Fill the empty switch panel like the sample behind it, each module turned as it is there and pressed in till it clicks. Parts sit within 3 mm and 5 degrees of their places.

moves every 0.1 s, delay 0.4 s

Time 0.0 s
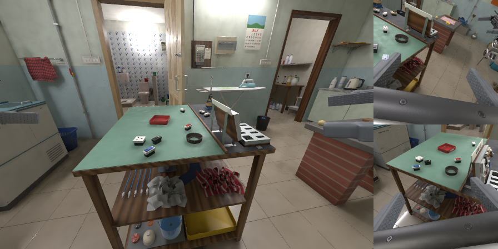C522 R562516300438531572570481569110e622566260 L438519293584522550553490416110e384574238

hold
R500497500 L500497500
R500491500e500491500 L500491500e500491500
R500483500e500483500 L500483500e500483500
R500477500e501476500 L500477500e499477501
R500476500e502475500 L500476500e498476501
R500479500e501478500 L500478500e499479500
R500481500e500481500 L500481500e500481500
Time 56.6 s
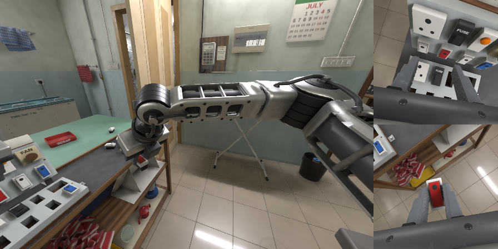C522 R466562326461585536568500574023e560515308 L372566306452587512526501597055e375546237

L454467497500491501500e504478501
L448477508500492501500
L451486512500494501500
L460489510501495501500
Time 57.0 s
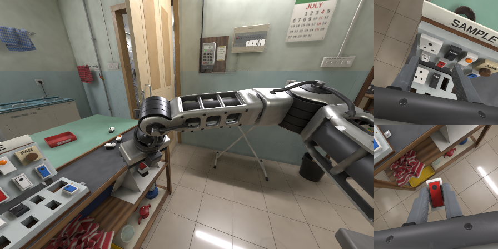C522 R466567326461585536568500574023e559516309 L365549304450586508516501599055e375531236

L471491507501496501500
L481494506500498501500
L491498504
hold
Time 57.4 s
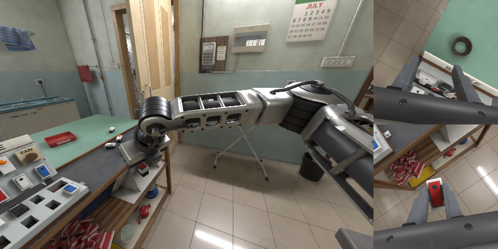C522 R466567326461585536568500574023e560516309 L345538305450586501504501600055e378523240

hold
hold
hold
B502500499
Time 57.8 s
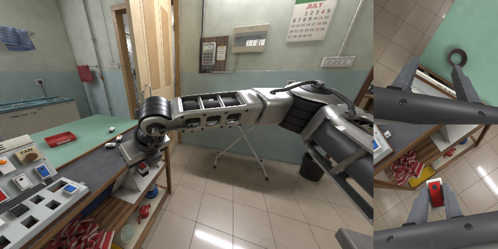C522 R466567326461585536568500574023e560516309 L335535308449586499500501600055e380520246

B508500496
B517500491
B526500486
B535499482
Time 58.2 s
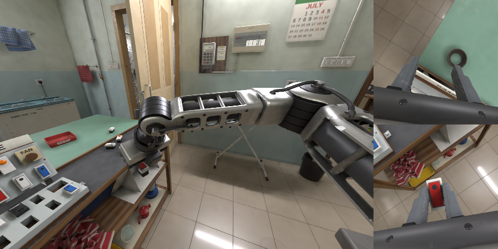C522 R466567326461585536568500574023e560516309 L336536308449586500500500600055e380520246

B544499478
L500500502 B551499474
B557499470
B561498468
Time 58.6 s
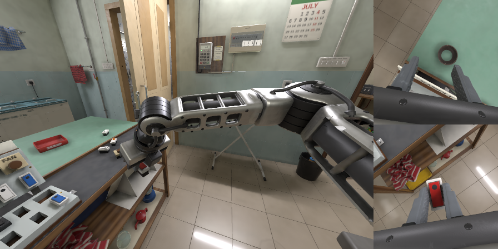C522 R466567326461585536568500574023e559517308 L336536308449586500500500600055e380520243

B565498466
R501500500500501500500 B567498465
B568498465
B568497465
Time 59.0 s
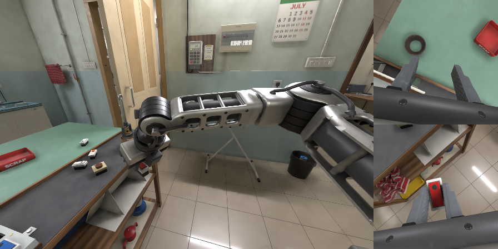C522 R466567326461585536568500574023e559516306 L335536308449586500500500600055e381520241

B566497466
B563498467
B559499469
B553499472
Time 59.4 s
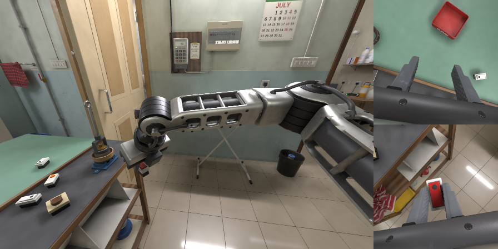C522 R467567326461585536568500573023e559516306 L335536308449586500500501600055e381520240

B547499476
B539499479
B531499483
R499500499 L500499498 B522500488
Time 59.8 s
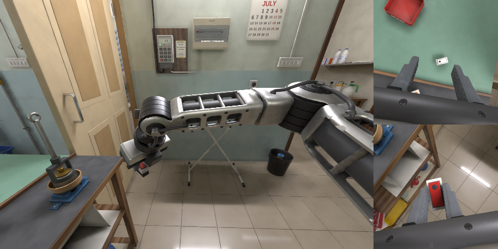C523 R467567326462585536568500573023e559516306 L336536308449586500500501600055e381520241

B513500494
hold
L500500499
hold
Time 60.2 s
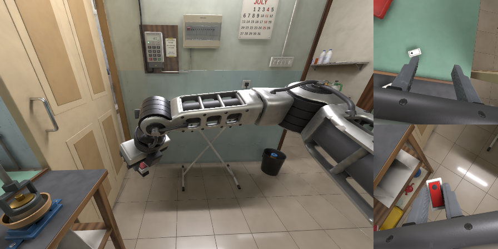C523 R466567326461585536568500573023e559516308 L335536308449586499500501600055e380520244

hold
hold
hold
L498508496500497500503
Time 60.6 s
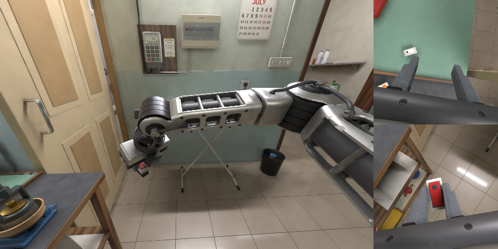C522 R466567326461585536568500573023e559516309 L335535308449586500500500600055e380520246

L496518492500494500508
L492532486500490500500
L490542481500487501508
L487550477500485501500
L487554475500483501507
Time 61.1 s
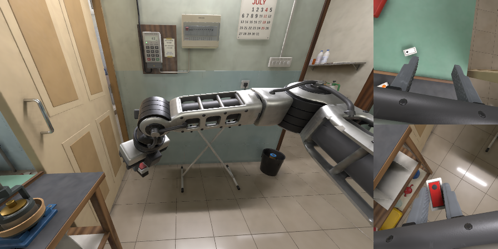C522 R466567326461585536568500573023e559516309 L335537307449586499499500600058e380521245

L487554475500483500500
L488551477500484500505
L490543480500486501500
L493534484500489501500
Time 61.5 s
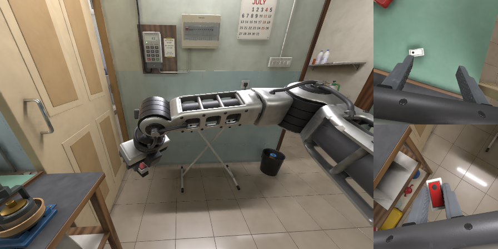C522 R466567326461585536568500573023e559516309 L331554300449585489480500598071e376529239

L495522489500493500500
L497513494500496500500
L499506497500498500500
hold
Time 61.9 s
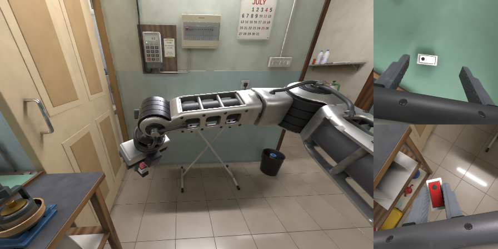C522 R466567326461585536568500573023e559516309 L326576289452585477457500590083e374536234

hold
hold
L499511499500500500489
L497521498500501500486
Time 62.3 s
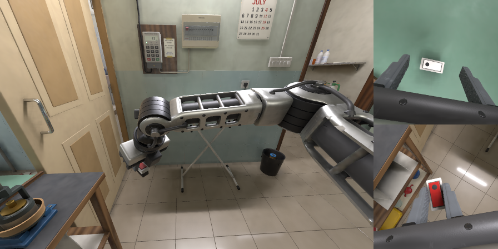C522 R466567326462585536568500573023e559516309 L324583286454585473450500587083e374538233

L497523497
L498519498
L498516499
L499513499
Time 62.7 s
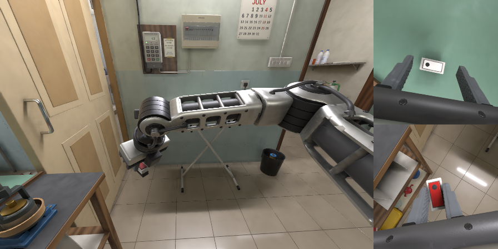C522 R466567326461585536568500573023e559516309 L324586286454585474450500587069e374538233

L500507500
L500502500
hold
L500500500500500500460
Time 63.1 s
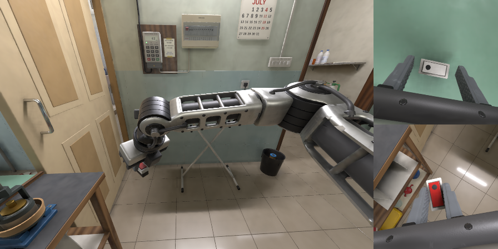C522 R466567326461585536568500573023e559516309 L323595285454585474451500587069e374541232

L500500500500500500460
L500500500500500500460
L500500500500500500490
L500500500500500500490
L500500500500500500490
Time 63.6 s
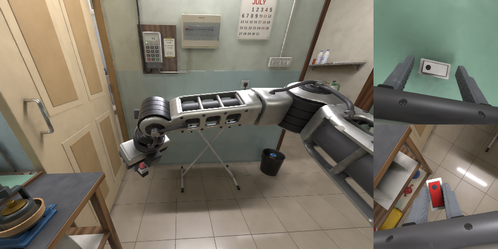C522 R466567326462585536568500573023e559516309 L323596285454585474451500587069e374541232

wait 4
L500488500
L501476500500501500500
L508466499500505500500
L518462498500510500500
L533462497500519500500
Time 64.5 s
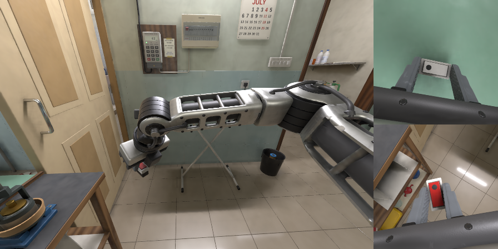C522 R466567326462585536568500573023e559516309 L323595285454585474451500587048e374541232

L545466496500526499500
L551468496499529499500
L552468497499530500500
L553469497500531499500
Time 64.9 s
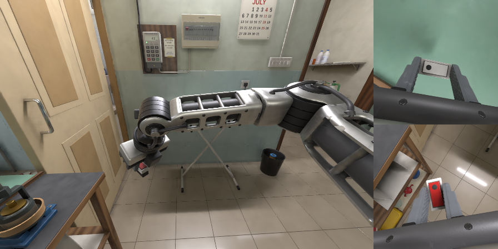C522 R466567326462585536568500573023e559516309 L328580284451585480461499592048e373538227

L554469496500531499500
L555469496499531499500
L555469497499531499500
L556470498499531499500
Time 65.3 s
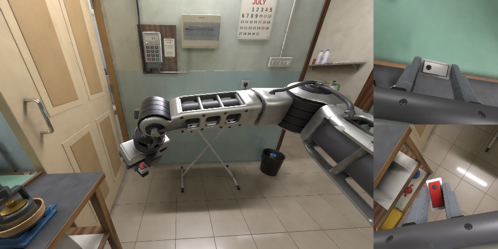C522 R466567326462585536568500573023e559516309 L351566283447584503505500600048e372538213

L557472501500532499500
L556479509500533499500
L555489519499533500500
L552500530499533500500e500488523
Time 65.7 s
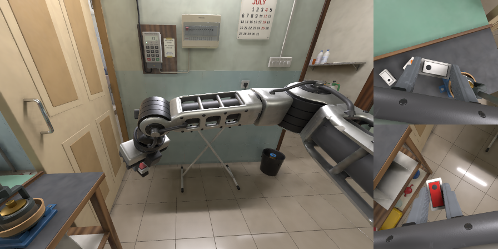C522 R466567326462585536568500573023e559516309 L374552281454585526550500587048e373537207

L547509537500531499500
L538512536500526499500
L530513531500521499500
L521509523500515499500
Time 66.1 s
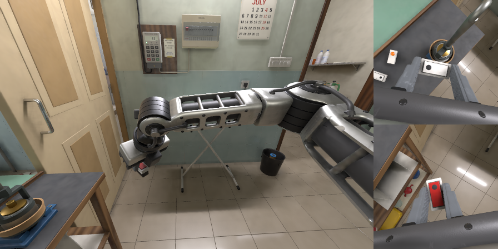C522 R466567326462585536568500573023e559516309 L398545286471585544585501553048e373534214

L513506515500510499500
L507503507
hold
hold
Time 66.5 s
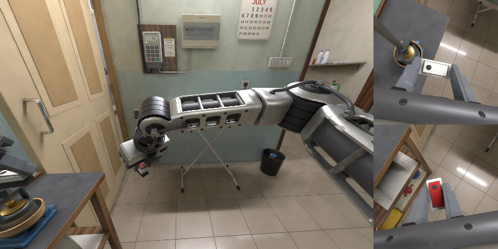C522 R466567326462585536568500573023e559516309 L414549300489585551598501520048e373531224

hold
B497500503
B489500512
B479500525
R499499498 B468499538
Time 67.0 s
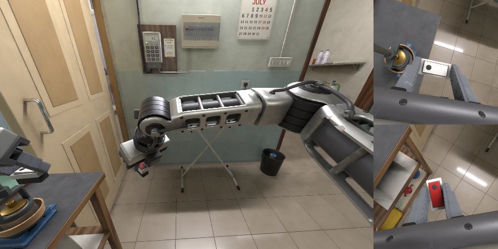C522 R466567326461585536568500573023e559516309 L416550303493585552599500514048e373530227

L499500499 B458498549
B450497558
R500499499 L500499498 B443497566
B439496571
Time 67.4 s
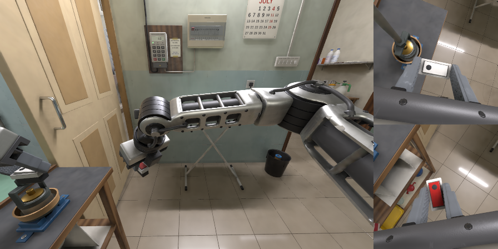C523 R466567326461585536568500573023e559516309 L416550303493585552599500514048e373530226

B437496574
R500500499 L500500500 B437495574
R500500500 B439495572
B443496568
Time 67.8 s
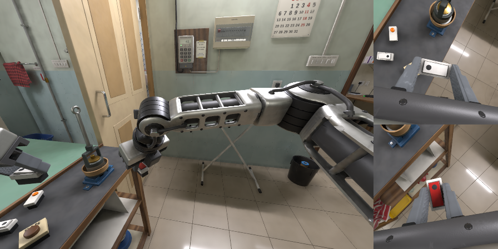C523 R466567326462585536568500573023e561516311 L416550303493585552599500514048e373530233

B449497561
B456498553
L501500501 B465499542
R501500501 B475499530
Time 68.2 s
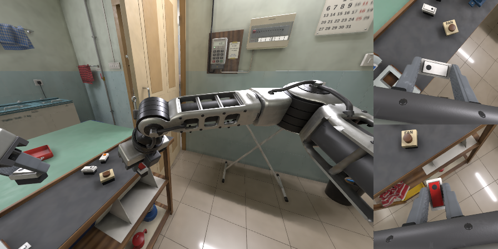C522 R466567326462585536568500573023e561516311 L416550303493585552599500514048e373531233

B486499517
L501500502 B496500508
R501501501 B503500509
B508500521
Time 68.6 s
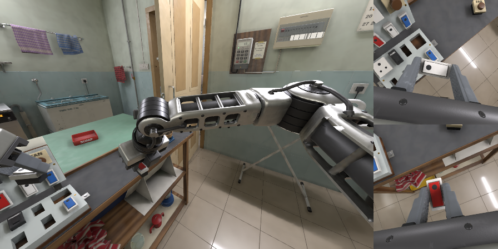C522 R466567326462585537568499573023e560516310 L416550303493585552599500514048e373531229

B511501535
R498500500 B515501547
B518501556
B520501564
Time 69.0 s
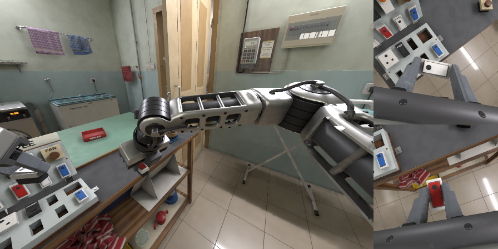C522 R466567326461585536568500573023e560516308 L416550303493585552599500514048e373530227

L499500499 B522502570
B523502574
B524502575
R500500499 B524501574
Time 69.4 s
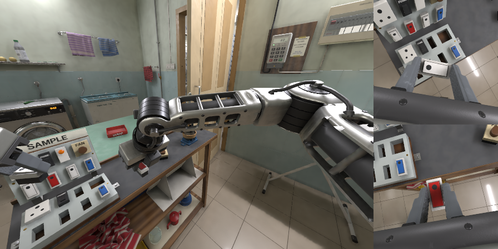C522 R466567326462585536568500573023e559516309 L416550303493585552599500514048e373530226

B522501570
B520501564
B518501557
B515501547
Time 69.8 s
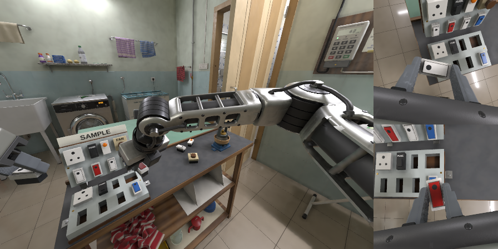C522 R466567326462585536568500573023e559516309 L416550302493585552599500514048e373531226

L501500501 B512501536
R501499500 B508500523
B503500511
R502500500 L501500500
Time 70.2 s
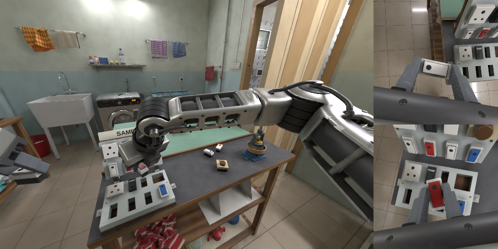C522 R466567326462585536568500573023e561516307 L416550302493585552599500514048e374531228

R501500500
hold
hold
hold
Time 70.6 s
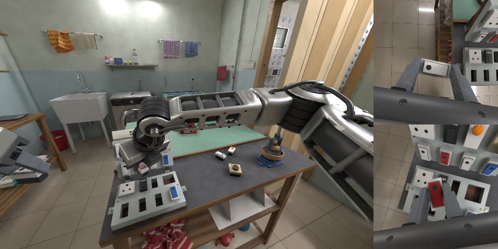C523 R466567326462585536568500573023e559516309 L416550303493585552599500514048e373530226

R500502495500506500500
R501506489500513500500
R502510483501522501500
R502513479501527501500
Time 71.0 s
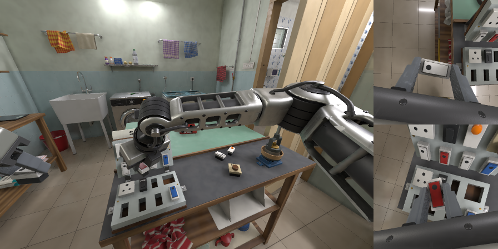C522 R466567326461585536568500573023e559517309 L416550303493585552599500514048e373530227

R502518480501525500500
R502523484501519500500
R501524491500510500500
R500521497500504500500
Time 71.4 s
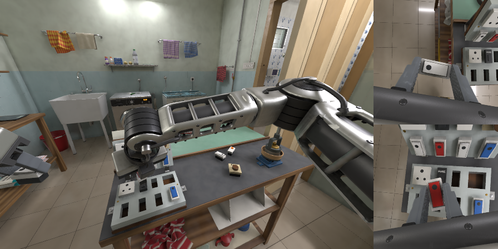C522 R467570320471584545584500554023e555515308 L416550303493585552599500514048e373530227

R500512500
hold
hold
hold
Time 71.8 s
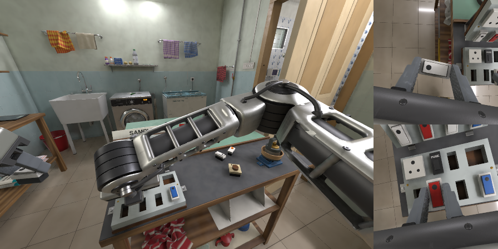C522 R467580315482584551594500533023e544516308 L416550303493585552599500514048e373530227

R500505500
R501510501499499500500
R500511501
R500509501
R500507500
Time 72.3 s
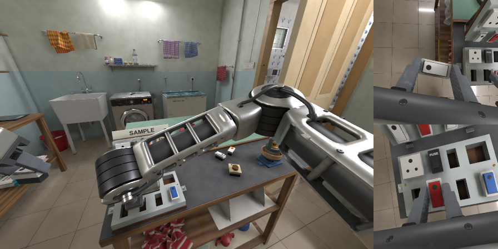C522 R467582315482584552594500533023e543517308 L416550303493585552599500514048e373530226

R500506500
R500505500
R500506500
R500507500e499500500
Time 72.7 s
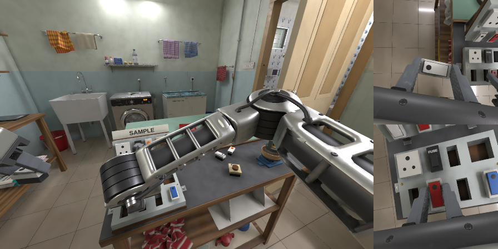C522 R467586315482584551594500534023e543520309 L416550303493585552599500514048e373530226

R500507500
R500505499
hold
hold
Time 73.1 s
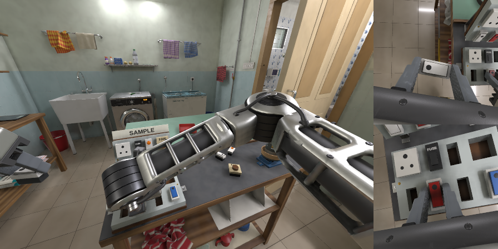C522 R467588315482584551594500534023e543521309 L416550303493585552599500514048e373530226

hold
R500507500
R500512500
R500515500
